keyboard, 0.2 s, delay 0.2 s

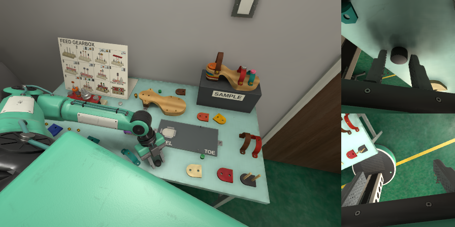R 569 138 130, 0 100 0, 89 0 -46, 110. L -55 641 238, 24 91 -34, 82 0 58, 37. Base. Head 27 52. Camera 660, 0 79 61, 100 0 0

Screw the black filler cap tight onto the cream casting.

L> x37
